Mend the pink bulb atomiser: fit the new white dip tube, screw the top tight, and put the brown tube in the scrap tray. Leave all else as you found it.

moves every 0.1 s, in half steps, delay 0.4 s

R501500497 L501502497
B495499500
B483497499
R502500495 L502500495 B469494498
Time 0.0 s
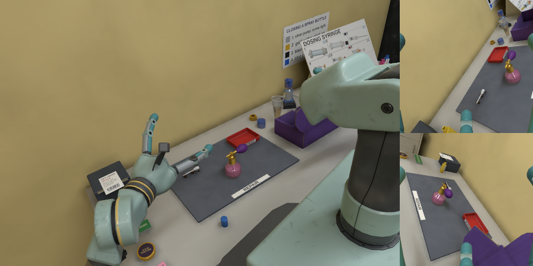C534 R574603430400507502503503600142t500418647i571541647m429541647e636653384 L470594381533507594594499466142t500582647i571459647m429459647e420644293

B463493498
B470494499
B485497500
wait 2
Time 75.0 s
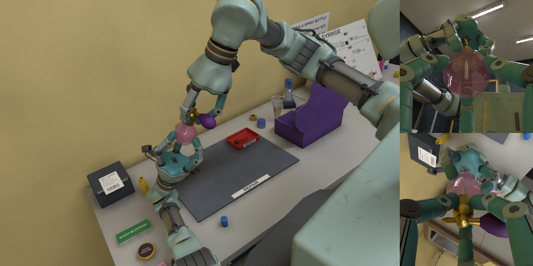C534 R484577384454588508531525408018t500482646i511506646m483509646e554564419 L476590385544410492421466449043t500530646i525485646m474486646e479638325

hold
Ri479501490m518479485
hold
L501500497
Lt500479491i477517487m526512488
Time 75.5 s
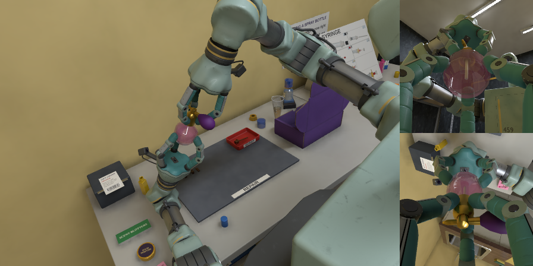C534 R484577384454588508516517403017t500482646i512504646m483511646e554563419 L476590385543410491428472436043t500529646i524484646m473487646e479638326

Ri481500491m519479485 Lt500490497i489509496m513505496
R501500497500500500500 Lt500501500i500500501m500500501
Lt500502500i501500500m499499500
Lt500503500i503500500m499498500
Lt500503500i504500499m499497499
Rt499515493i486497493m523484485 Lt500509500i509496499m494494499
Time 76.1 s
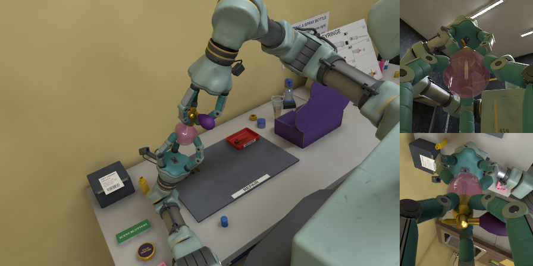C534 R484578384454588508520519404017t500482646i511506646m483510646e555563419 L476590385543410492426470439044t500529646i525485646m473486646e479638326

Rt499510496i496496498m521491490 Li508496500m492494499
R500500496t499509496i499495499m523492490 Lm494496500
Rt499509496i498495498m523492489 Lm498499501
Rt499510496i495496497m525488486
R507486497t499510495 Li501500500
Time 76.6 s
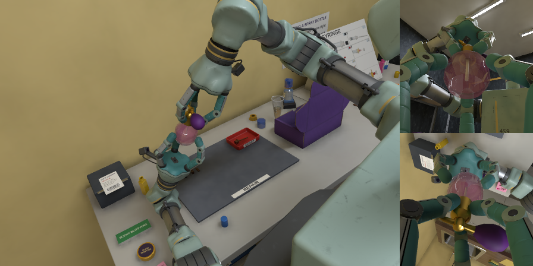C534 R484578384454588508520519404019t500483645i504510644m476504647e555563419 L476590386543410492427470439055t500536646i530482646m469483646e479638326

R517468495t499510495i492497496 Lt500501501
R527450493
R533440491502498499500
R536446498503492497500
R536460509506488493500t499512494i489497495m522485486
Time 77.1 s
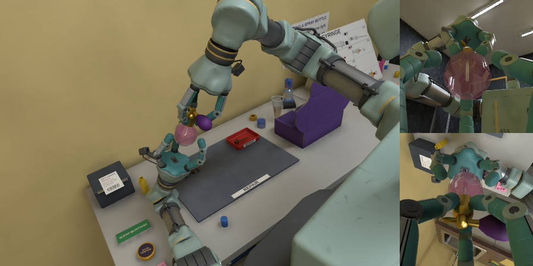C534 R484577384454588508520519404018t500482646i511507646m481509647e555563419 L476590386543410492427470439067t500541646i535479646m463479647e479638326

R533492528507482491500t499514493i487496493m524484484
R528524543511476489500t499515492i485494492m525484483
R523558558513468484500t499515492m524484484
R521580567516460481500t499515492m523484484
R517594569515454479500t498515492
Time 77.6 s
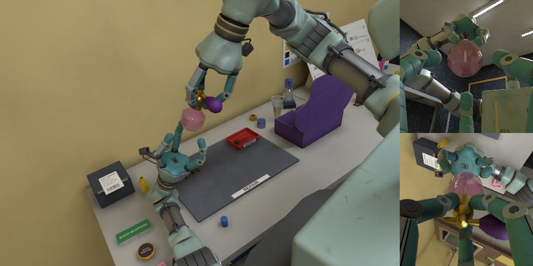C534 R490567384455589508524520405018t500482646i511507646m482509646e559554418 L476590385543410492427470439068t500542647i536480646m464479647e479638326

R514600568515448479500t498515492i485495492e537548517
R514602566514446477500t498515492e529546514
R515602563514444477500t498515492m524484484
R514600561514444477500t498514493i486494493
R515602559513444478500t498514493
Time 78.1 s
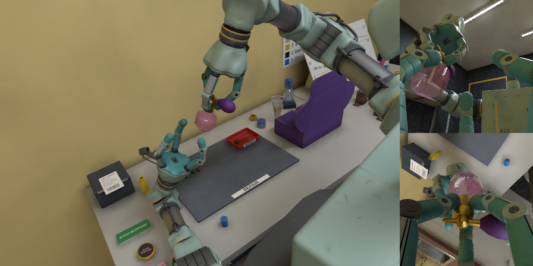C534 R495578396464593507548525416017t500483645i511507646m482510646e569558422 L476590386543410492427470439068t500542647i536480646m464479647e479638326

R516602556510444477500t498514493
R517604553506444478500t498514493
R518608551504444479500t498514493i486495492
R519610548503444480500t498514493
R518612540503448481500t498514493
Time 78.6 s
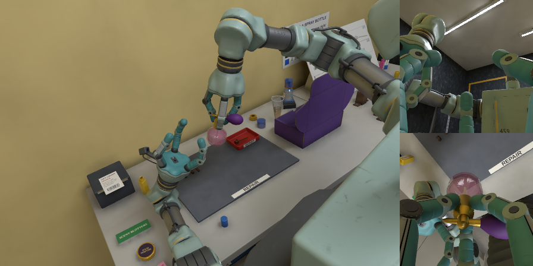C534 R499599410478597504581520445018t500483645i511507646m482510646e575567425 L476590386543410492427470439068t500542647i536480646m464479647e479638326

R515608533502454484500t498514493
R513596521501462487500t498514493i486495493
R507576512500472489500t498514493
R503550503500482494500t498514493
Rt498514493
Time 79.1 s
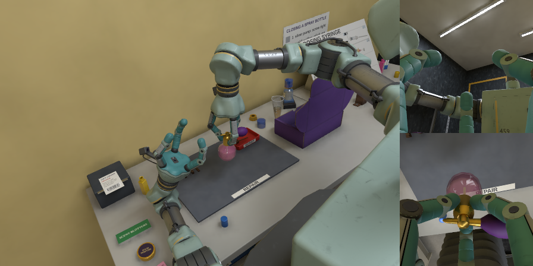C534 R503623421493600501598507482017t500483645i511507646m482510646e577573425 L476590386543410492427470439068t500542647i536480646m464479647e479638326

Rt498514493
Rt498514493
Rt498514493
Rt498514493m524484483
Rt498514493
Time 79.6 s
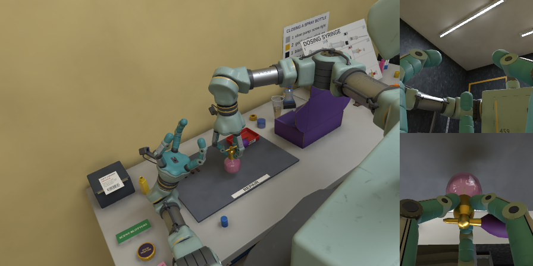C534 R505638425500600500600500502018t500483645i511507646m482510646e575579425 L476590386543410492427470439068t500542647i536480646m464479647e479638326

Rt498514493
R499498498t498514493
Rt498514493 L499502496
Rt498514493
Rt498514493
Rt498514493
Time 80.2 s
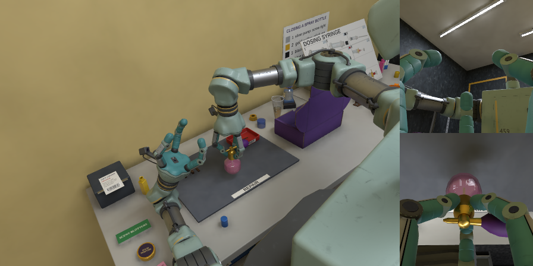C534 R505638425500600500600500502017t500483645i511507646m483510646e575579425 L476590386543410492427470439068t500542647i536480646m464479647e479638326

Rt498514493
R500504496t498514493i485496492
R500516496501500497500t498514493m523483483
R500526496503500497500t498514493
R499532498t498514493
R499528498503500497500t498514493
R501524497t498514493i486496493
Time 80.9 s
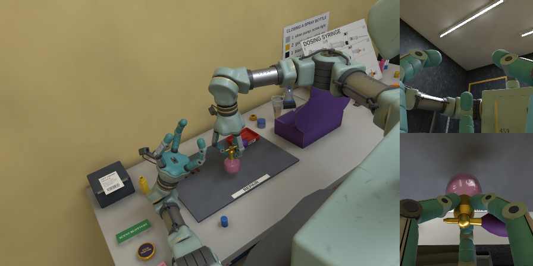C534 R504638425500600500600500502017t500483645i511507646m483510646e575579425 L476590386543410492427470439068t500542647i536480646m464479647e479638326

R501518497t498514493
Rt498514493
Rt498514493
Rt498514494
Rt498514493
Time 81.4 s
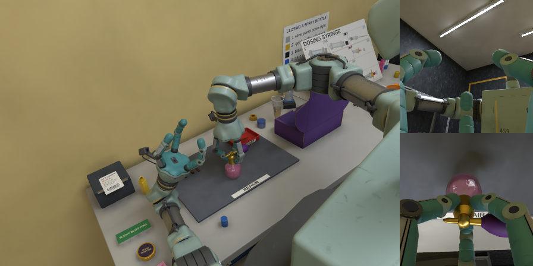C534 R504643425502600502600498502018t500483645i511507646m482510646e573582425 L476590386543410492427470439068t500542647i536480646m464479647e479638326

Rt498514493
R501502497t499509496i490497496m516488491
Rt500502499i498499499m504497498
Rt500499500i501500500m499500500
Rt500498500i502501500m498501500
Rt500497500i503502500m498501500
Rt500495500i506504500m496502500
Rt500486500i516509500m488507500
Rt500487500i516509500
Rm493504500
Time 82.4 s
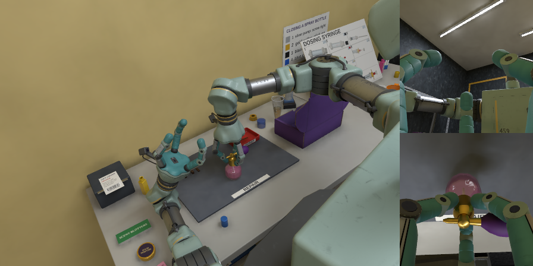C534 R505645425502600502600498502022t500481646i513507647m480511646e573583425 L476590386543410492427470439068t500542647i536480646m464479647e479638326

hold
hold
Rt500499501
R499500496500492500500
R499498496500464500500
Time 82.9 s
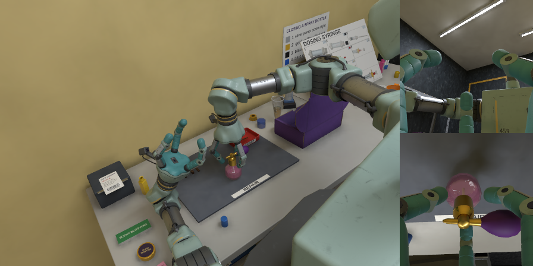C534 R505645425503600502600497502052t500466646i529517647m469518646e573583425 L476590386543410492427470439068t500542647i536480646m464479647e479638326

R499488496498444501500e494486500
R501468497500450500500e498476501
R501450497
R501434497500492500500
R504430499499500503500
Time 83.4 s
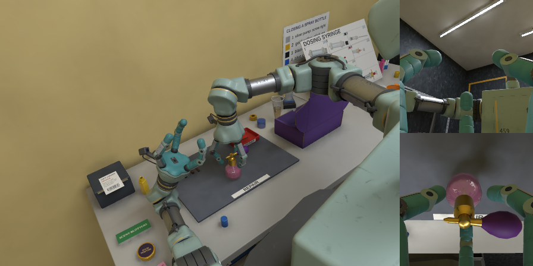C534 R504645425502600502599497513055t500464647i531518647m469518646e573582425 L476590386543410492427470439068t500542647i536480646m464479647e479638326

R514430498496500512500
R527434502494500522500
R543440506493500531500
R553444509491500536500
R560450510492500538500
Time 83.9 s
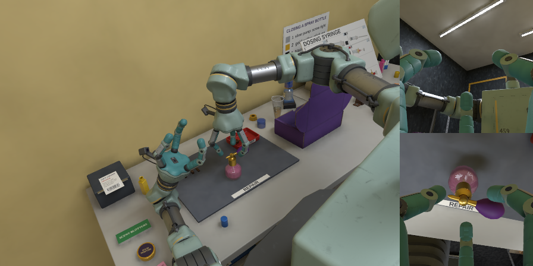C534 R505633425501600502596498529055t500464647i531518647m469518646e574576425 L476590386543410492427470439068t500542647i536480646m464479647e479638326

R558454509492500533500
R546460507493500526500
R534470504494500517500 L500500496
R517482500497500510500
hold
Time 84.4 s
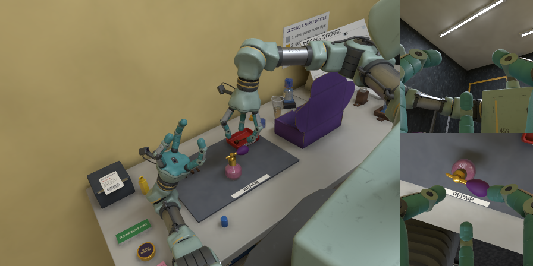C534 R514621426478597496593522529055t500464647i531518647m469518646e593575426 L476590386543410492427470439068t500542647i536480646m464479647e479638326

hold
hold
hold
hold
hold
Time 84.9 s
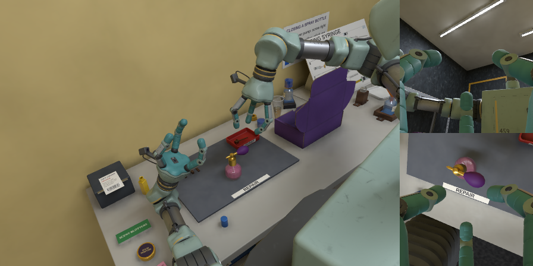C534 R519615427468594494590533528055t500464647i531518647m469518646e606576424 L476590386543410492427470439068t500542647i536480646m464479647e479638326

hold
hold
hold
hold
hold
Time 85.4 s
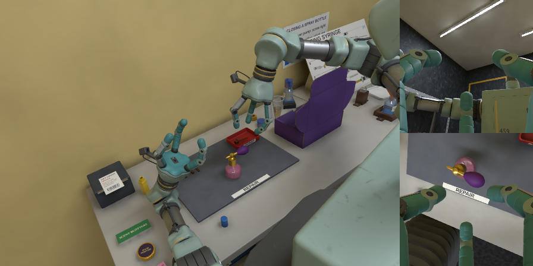C534 R519615427468594494590533528055t500464647i531518647m469518646e606576424 L476590386543410492427470439068t500542647i536480646m464479647e479638326

hold
hold
hold
hold
hold
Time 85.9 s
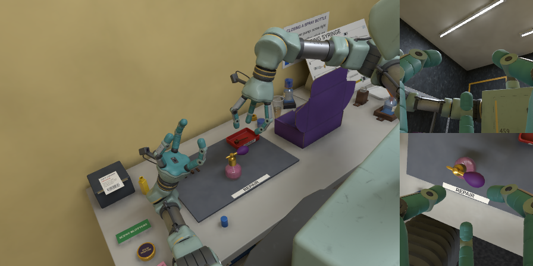C534 R519615427468594494590533528055t500464647i531518647m469518646e606576424 L476590386543410492427470439068t500542647i536480646m464479647e479638326

done
